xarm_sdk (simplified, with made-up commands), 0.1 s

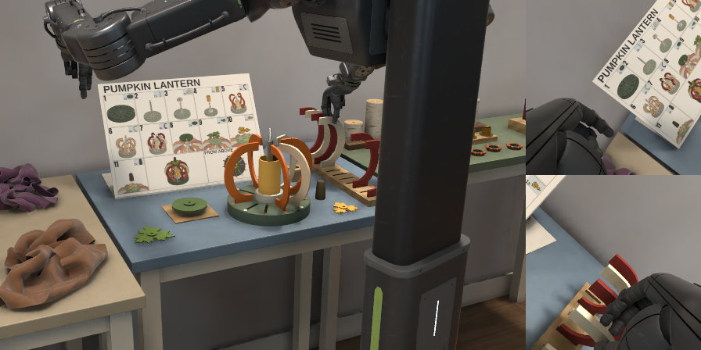R 441 -323 960, 0 0 -100, 97 -26 0, 13, tips 13 27 105, 20 52 105, 5 52 105, -8 34 55, -18 33 50. L 574 333 1111, 0 0 -100, -82 57 0, 45, tips 13 0 104, 13 -79 105, 6 -37 62, -8 -34 55, -18 -32 50. Base. Camera -823 1020 1472, 71 -61 -35, -65 -76 1
right.set_servo_cartesian([440.9, -323.2, 959.9, -179.9, 0.0, 75.0])
right.set_gripper_position(137)
right.move_thumb(12.5, 26.7, 104.9)
right.move_index(20.2, 52.4, 105.2)
right.move_middle(5.1, 52.1, 105.5)
right.move_ring(-8.5, 33.6, 55.3)
right.move_little(-17.7, 33.1, 50.1)
left.set_servo_cartesian([573.7, 333.3, 1110.9, -179.9, -0.1, -124.9])
left.set_gripper_position(479)
left.move_thumb(13.0, 0.4, 104.4)
left.move_index(12.6, -78.6, 105.5)
left.move_middle(5.6, -36.6, 62.5)
left.move_ring(-8.0, -33.7, 55.3)
left.move_little(-17.7, -32.4, 49.6)
base.move(0.0, 0.0, 0.0)

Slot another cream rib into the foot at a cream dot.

right.set_servo_cartesian([441.0, -322.7, 959.3, -179.9, 0.0, 75.0])
right.set_gripper_position(64)
right.move_thumb(12.5, 31.6, 104.9)
right.move_index(20.2, 48.4, 105.2)
right.move_middle(5.1, 48.1, 105.5)
right.move_ring(-8.5, 33.4, 54.9)
right.move_little(-18.2, 33.2, 49.4)
left.set_servo_cartesian([573.8, 333.4, 1110.8, -179.8, -0.1, -124.9])
left.set_gripper_position(482)
left.move_thumb(13.0, 0.3, 104.5)
left.move_index(12.6, -78.5, 105.4)
left.move_middle(5.6, -36.6, 62.6)
left.move_ring(-8.0, -33.6, 55.4)
left.move_little(-17.3, -32.5, 48.8)
